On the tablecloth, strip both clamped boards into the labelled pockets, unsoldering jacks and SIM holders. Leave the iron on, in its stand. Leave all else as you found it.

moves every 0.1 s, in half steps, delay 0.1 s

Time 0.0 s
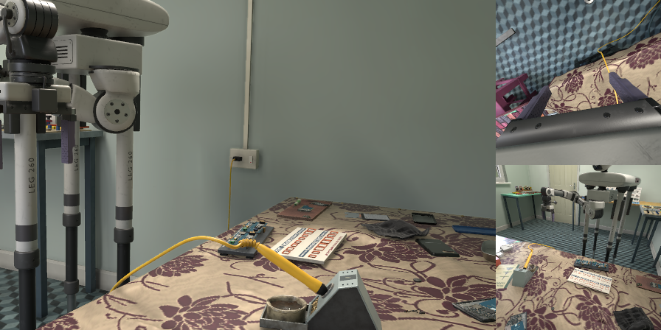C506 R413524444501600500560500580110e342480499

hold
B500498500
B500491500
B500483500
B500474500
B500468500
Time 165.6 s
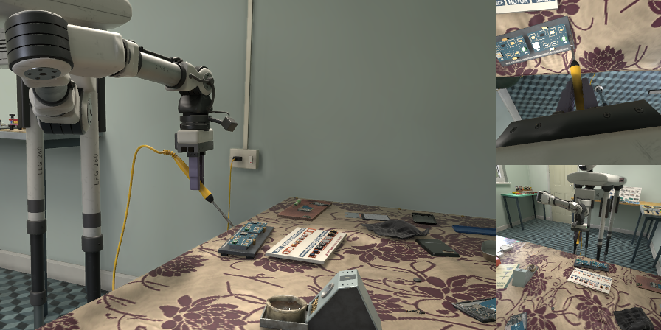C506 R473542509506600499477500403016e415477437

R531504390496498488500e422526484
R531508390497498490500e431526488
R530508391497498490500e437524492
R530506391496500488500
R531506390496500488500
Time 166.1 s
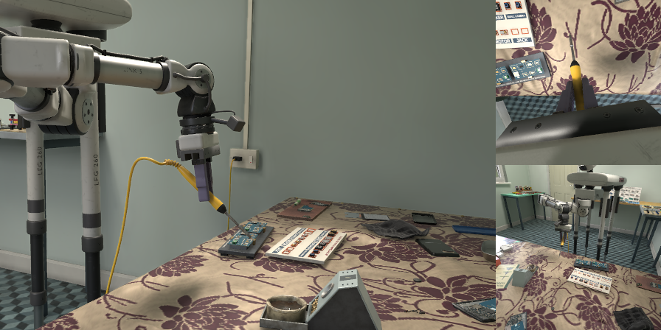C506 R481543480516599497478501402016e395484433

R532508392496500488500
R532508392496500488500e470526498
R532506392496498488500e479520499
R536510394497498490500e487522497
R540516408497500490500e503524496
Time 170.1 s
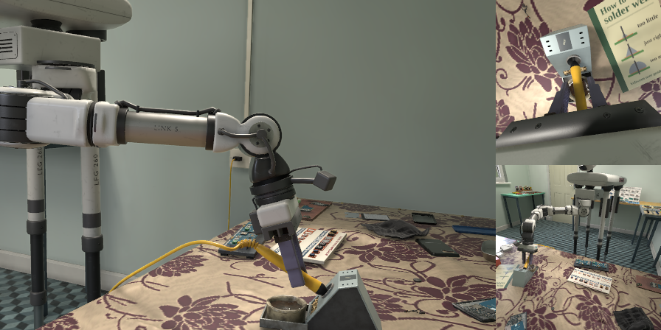C506 R522563429532595493479500402034e412504433

R486460503
R479442508
R474430529503510501500e481458498
R472432555505520502500e482452500
R478452576506528504500e502458504
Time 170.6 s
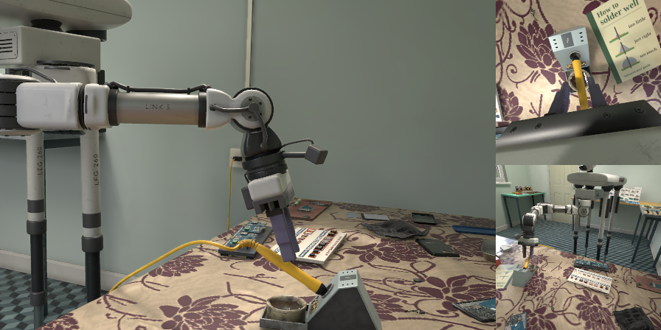C506 R517552431531595493476500403034e408498432

R484478587507534505500
R487492594507538505500
R487492594507538505500
R487492594509538504500e535474511
R489494593509538504481
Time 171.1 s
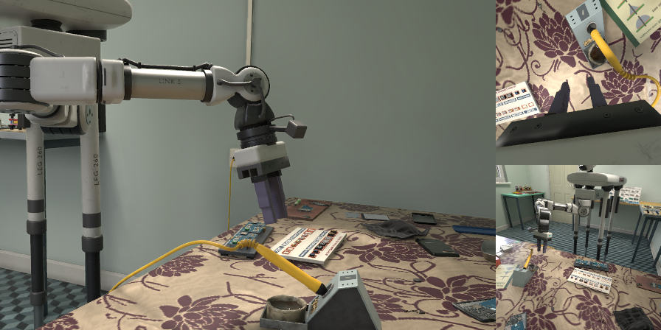C506 R513545454525596489448504415034e411490434

R488498591507538505500
R489500593507538505500
R486504592509538504500
R488508591509538504500e549492518
R488514591509538504500e550492519
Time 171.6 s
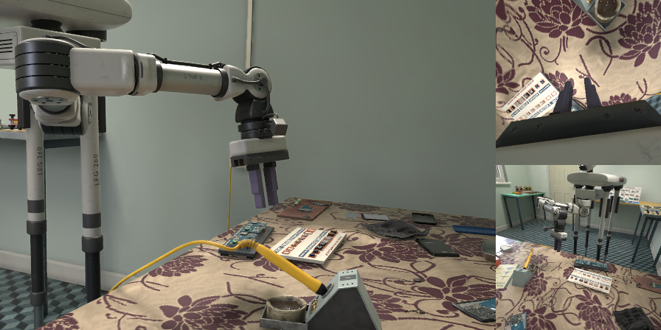C506 R510544478517598489422507437016e422486437

R488518591507536505500e554496522
R487522590507536505500e558504526
R489524589507538505500e559506528
R489530589509538504500e557510529
R489532589509538504500
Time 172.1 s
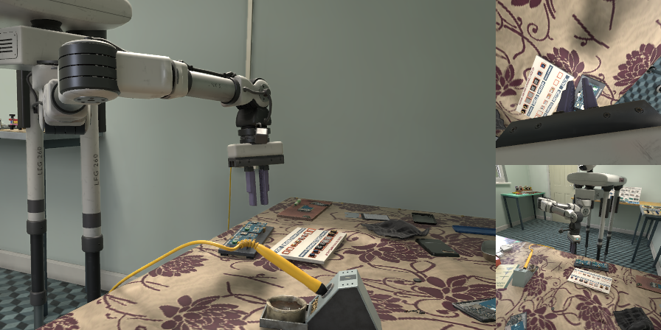C506 R506549502509599491406506467015e436485443

R487534590509538504500
R488534591507538505500
R490536590507538505500e556518539
R490538586509536504500
R491540579508532503500
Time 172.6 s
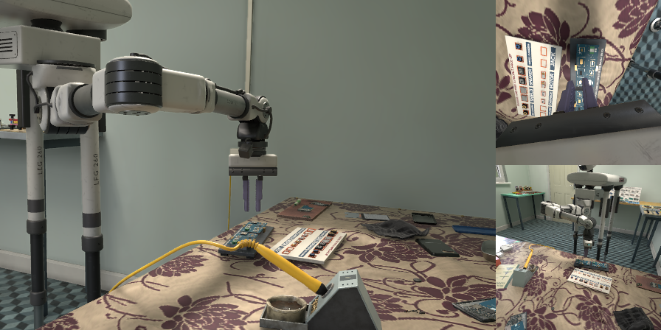C506 R504558526502600496400502501015e452490452

R492542567506528504500
R496540545504520503500
R498534523503510501500
R498522510502504499500
R499512503
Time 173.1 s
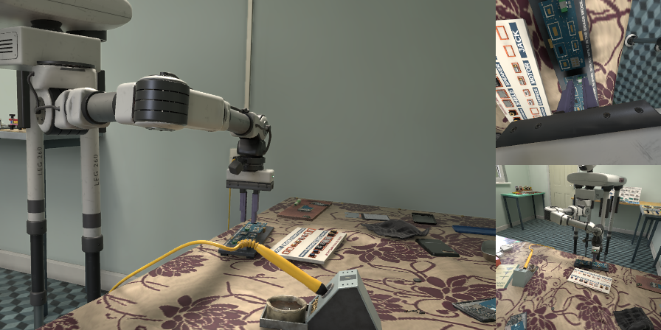C506 R502568540499600500403499523015e461497460

hold
R500502500
hold
hold
R498508501501500502500
R496514502e501500502
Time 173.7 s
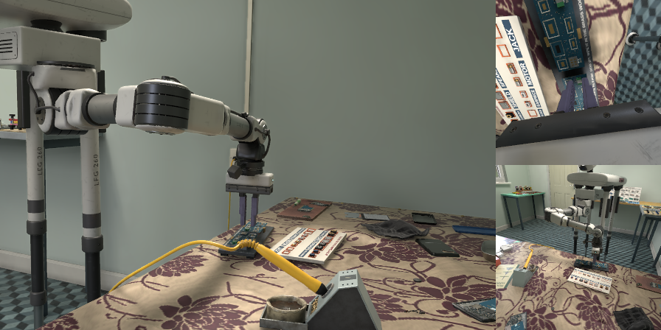C506 R502570541500600501403500523015e461498460

R496514502
R498508501
R500504500
hold
hold
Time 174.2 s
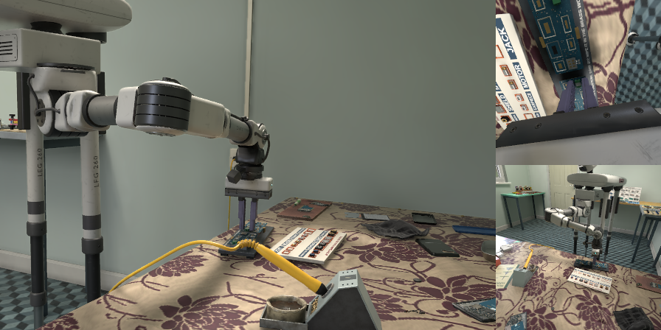C506 R501573541499600501403499523015e461499460

R499500498500500500494
hold
R500500500500500500494
hold
R500500500500500500497
hold
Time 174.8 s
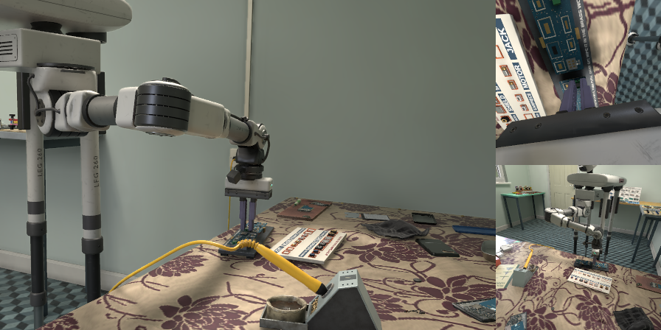C506 R501573541499600501403499523009e461499460

R500500500500500500497
R500500500500500500497
R500500500500500500497
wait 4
R500492500
R503482496500502500500
R519476479500504500500
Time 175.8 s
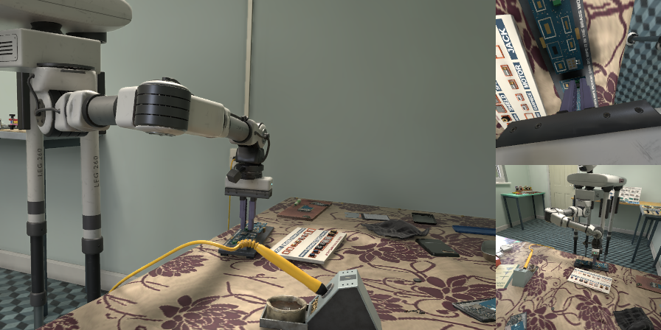C506 R501572541499600501403499523008e461499460

R540476459500508500500
R559486439499510498500e482490482
R569496424499512498500e482496482
R575504417499514498500e486502487
R572510421499514498500e490510489
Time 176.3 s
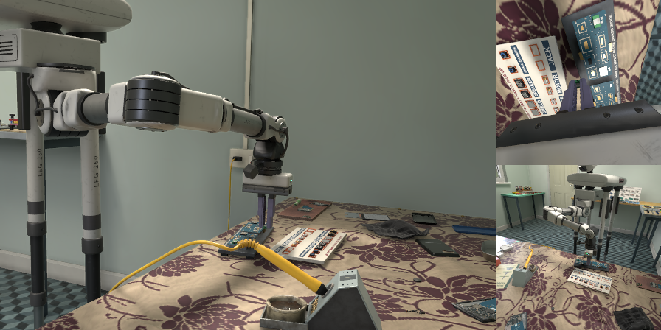C506 R514568527500600501405499532008e458497457

R559518436498512496500e495512494
R543526453498508496500e499514498
R523524475499504498500
R509516491
R502508499
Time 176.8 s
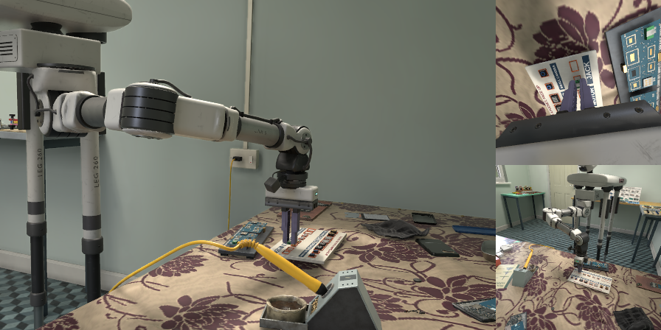C506 R526573514501600500408501539008e456500455

hold
hold
hold
R500506500
R500510500
R500512500
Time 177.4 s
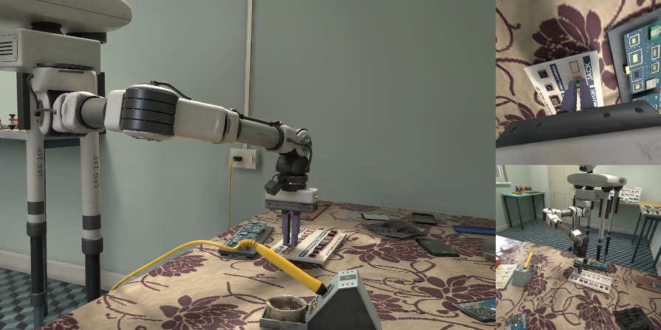C506 R526574514501600500408501539008e457501455

R500508500500500500511
hold
hold
hold
hold
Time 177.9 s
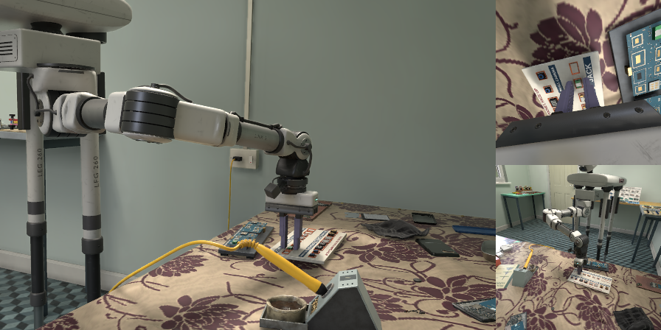C506 R526576514501600500408501539019e457502455

hold
R500494500
R497484499501500502496
R481472498501498502500
R461464498500494500500
R433470496500490500500e458474465
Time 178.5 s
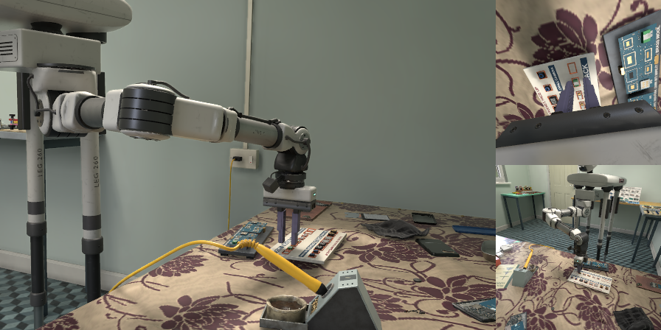C506 R523572514501600501407500538019e456501455

R411482493501488502500e449478461
R400492493500486504500e443486459
R402498494500486504500e446492465
R419504494502488504500e451496469
R440510497501492502500
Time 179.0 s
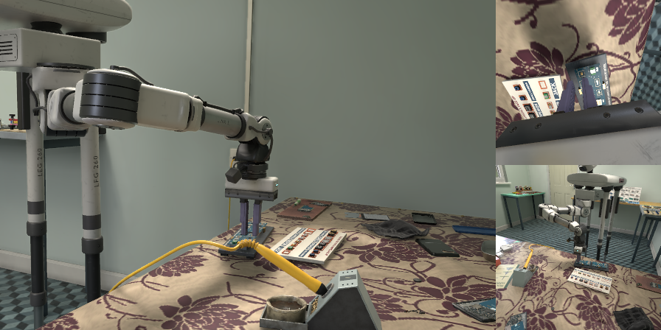C506 R500568512500600500404500527015e443496445

R466512499501496502500
R486512498
hold
hold
hold
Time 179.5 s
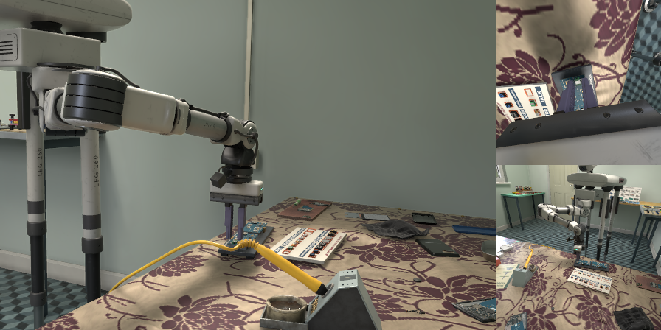C506 R494570512499600501403499524015e437497442

R500506500500498500500
R500512500
R500514500
R502510499
hold
hold
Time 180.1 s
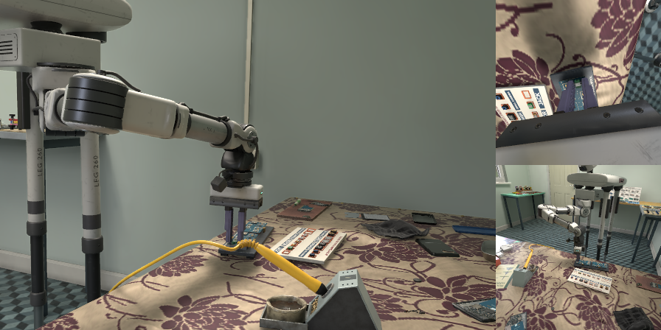C506 R494573512499600501403499524015e438498442

R500500500500500500494
hold
R500500500501500502494
R500500500500500500497
hold
R498500501500500500497
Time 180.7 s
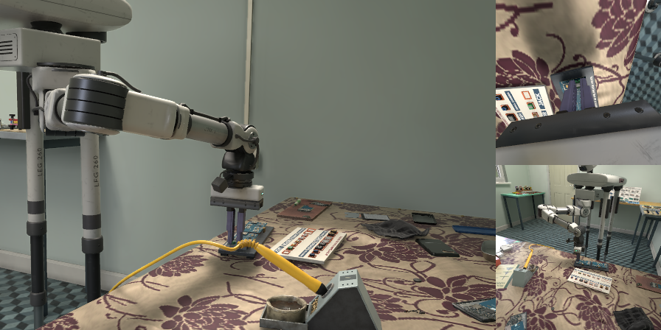C506 R494573512499600501403498524009e438498442

hold
R500500500500500500497
hold
hold
R500494500
R504486498
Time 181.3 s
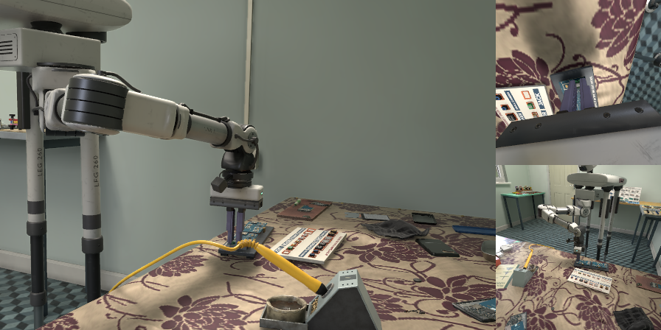C506 R494573512499600501403498524008e438498442

R519476497500502500500
R538472494500506500500
R565482491499510498500e530488519
R586496488499514498500e543496527
R597506487499516498500e546510528
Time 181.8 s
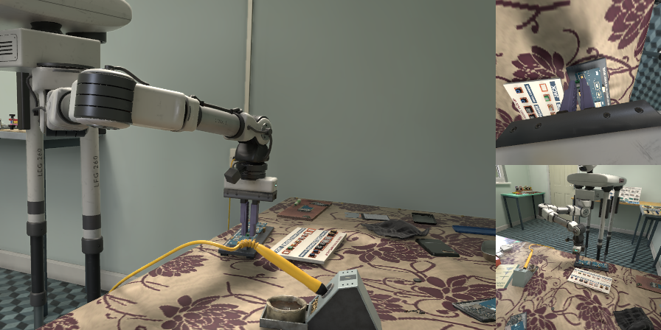C506 R504568510499600501404499529008e441496444

R592512487498516496500e544512529
R571522489498512496500
R546526493499508498500
R523522497
R511514499
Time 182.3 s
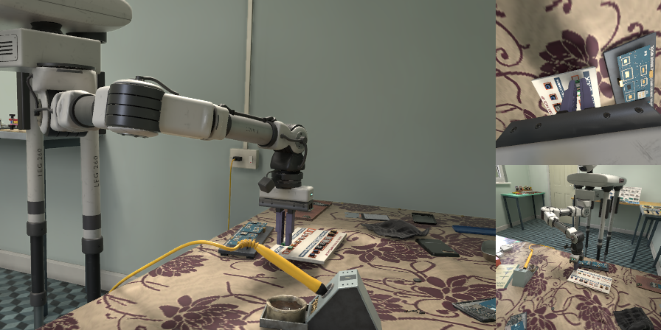C506 R522572507500600500408500539008e451499451

R502508499
hold
hold
hold
R500506500501500497500
R499510498
